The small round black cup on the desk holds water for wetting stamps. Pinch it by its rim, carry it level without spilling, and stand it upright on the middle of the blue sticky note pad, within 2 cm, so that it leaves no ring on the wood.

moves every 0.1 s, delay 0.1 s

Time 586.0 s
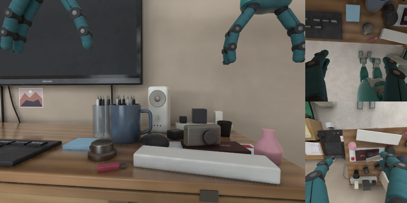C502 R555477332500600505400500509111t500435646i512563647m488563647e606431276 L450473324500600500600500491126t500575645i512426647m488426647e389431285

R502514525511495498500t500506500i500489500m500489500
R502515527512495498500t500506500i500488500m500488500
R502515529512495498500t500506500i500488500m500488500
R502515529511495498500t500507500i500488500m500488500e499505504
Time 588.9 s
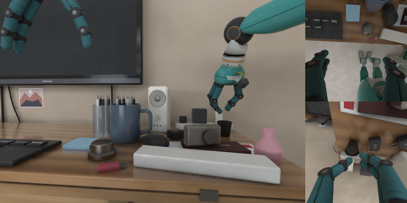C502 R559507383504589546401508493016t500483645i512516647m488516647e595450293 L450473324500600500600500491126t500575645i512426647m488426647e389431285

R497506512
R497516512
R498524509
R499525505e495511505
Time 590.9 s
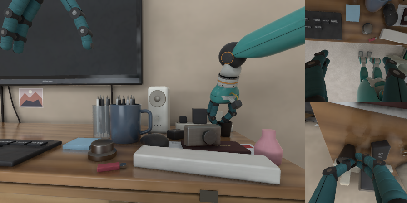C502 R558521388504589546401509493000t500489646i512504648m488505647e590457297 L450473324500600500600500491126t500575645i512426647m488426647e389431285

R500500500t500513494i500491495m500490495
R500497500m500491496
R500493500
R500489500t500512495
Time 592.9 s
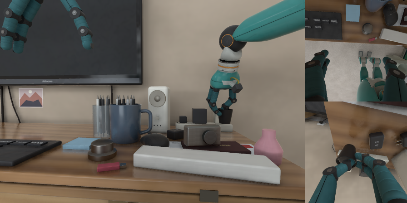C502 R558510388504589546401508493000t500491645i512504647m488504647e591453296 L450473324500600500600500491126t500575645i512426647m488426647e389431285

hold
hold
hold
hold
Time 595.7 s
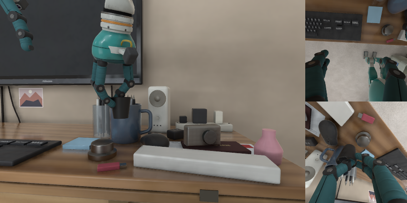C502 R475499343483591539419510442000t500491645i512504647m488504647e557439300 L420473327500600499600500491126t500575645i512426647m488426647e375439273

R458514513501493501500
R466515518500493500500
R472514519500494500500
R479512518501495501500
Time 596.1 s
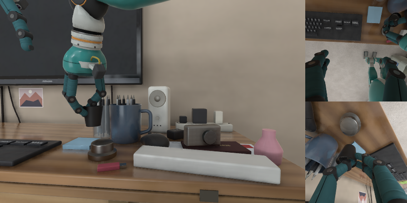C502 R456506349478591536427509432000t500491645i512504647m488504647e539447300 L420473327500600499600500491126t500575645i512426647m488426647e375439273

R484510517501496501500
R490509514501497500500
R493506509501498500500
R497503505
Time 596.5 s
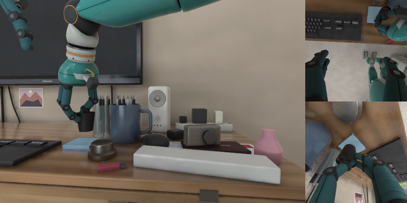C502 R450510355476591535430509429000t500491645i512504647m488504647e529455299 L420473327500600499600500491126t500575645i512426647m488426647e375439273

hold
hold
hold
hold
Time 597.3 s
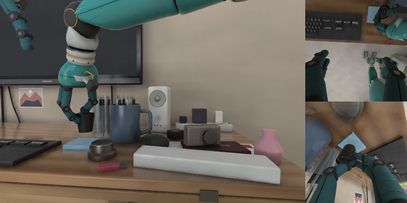C502 R449511356476590536431510428000t500491645i512504647m488504647e528456299 L420473327500600499600500491126t500575645i512426647m488426647e375439273

hold
hold
R499500501
R496503504
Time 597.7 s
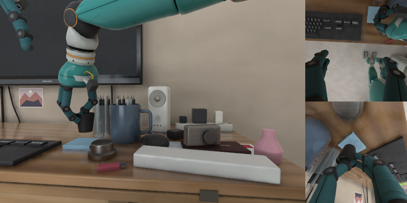C502 R449511356476590536431510428000t500491645i512504647m488504647e528456299 L420473327500600499600500491126t500575645i512426647m488426647e375439273

R494507506
R493511507
R493512507
R495513504
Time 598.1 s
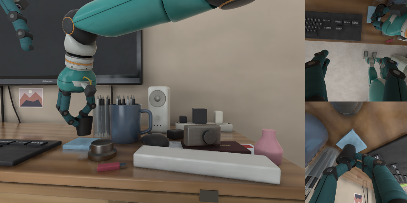C502 R447514359476590535431510428000t500491645i512504647m488504647e523459297 L420473327500600499600500491126t500575645i512426647m488426647e375439273

R498512502
R499509501
R500506500
R500504500
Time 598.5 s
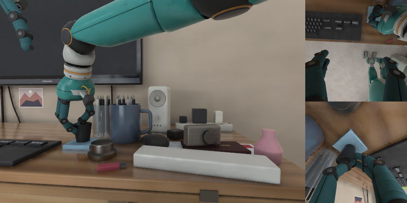C502 R445519360476590535431510428000t500491645i512504647m488504647e520463296 L420473327500600499600500491126t500575645i512426647m488426647e375439273

hold
hold
hold
hold
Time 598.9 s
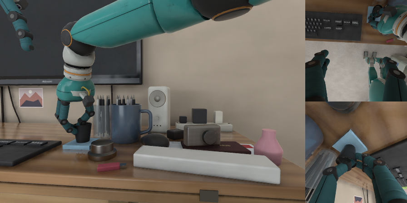C502 R445519360476590536431510428000t500491645i512504647m488504647e520463296 L420473327500600499600500491126t500575645i512426647m488426647e375439273

R500501500t500511495i500492496m500492496
R500499500t500505497i500499498m500499498
Rt500495499i500508499m500509499
R500499500t500491500i500512500m500513500
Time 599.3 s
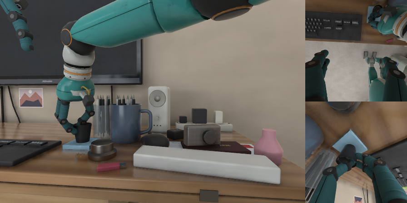C502 R445519360476590536431510428000t500491645i512505647m488505646e520463296 L420473327500600499600500491126t500575645i512426647m488426647e375439273

R500494500t500490501i500512501m500513501
R501487500t500494501i500508501m500507501
R501480500i500503500
R501473499e501482498
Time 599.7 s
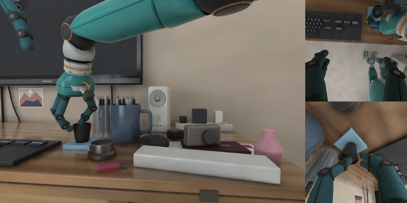C502 R446516360476590536431510428018t500482645i512517647m488517647e520462296 L420473327500600499600500491126t500575645i512426647m488426647e375439273

R502466498
R504461496
R506462495
R506465495
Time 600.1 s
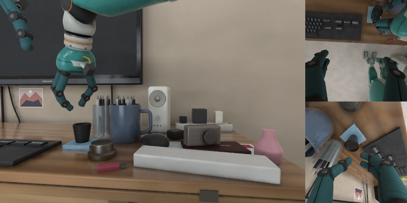C502 R447500359476590536431510428018t500482646i512517647m488517647e522453296 L420473327500600499600500491126t500575645i512426647m488426647e375439273

R505472495
R504481496
R503490498
hold
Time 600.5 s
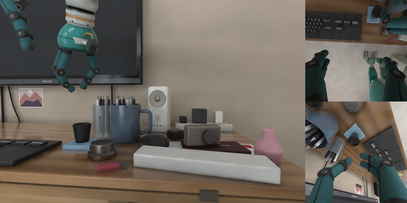C502 R449489357476590536431510428018t500482646i512517647m488517647e525447295 L420473327500600499600500491126t500575645i512426647m488426647e375439273

hold
hold
hold
hold
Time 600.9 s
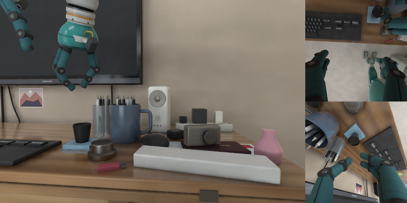C502 R449489357476590536431510428018t500482646i512517647m488517647e525446295 L420473327500600499600500491126t500575645i512426647m488426647e375439273

hold
hold
hold
hold
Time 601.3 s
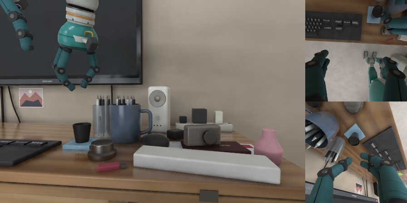C502 R449489357476590536431510428018t500482646i512517647m488517647e525446295 L420473327500600499600500491126t500575645i512426647m488426647e375439273

hold
hold
hold
hold
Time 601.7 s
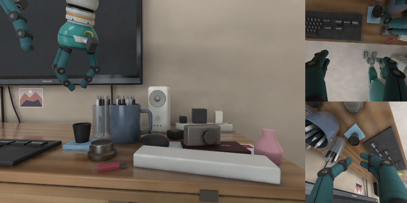C502 R449489357476590536431510428018t500482646i512517647m488517647e525446295 L420473327500600499600500491126t500575645i512426647m488426647e375439273

hold
hold
hold
hold
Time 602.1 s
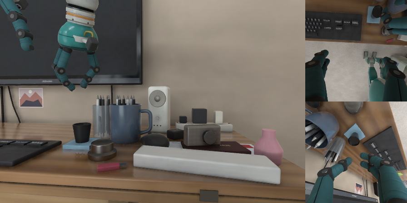C502 R449489357476590536431510428018t500482646i512517647m488517647e525446295 L420473327500600499600500491126t500575645i512426647m488426647e375439273

done
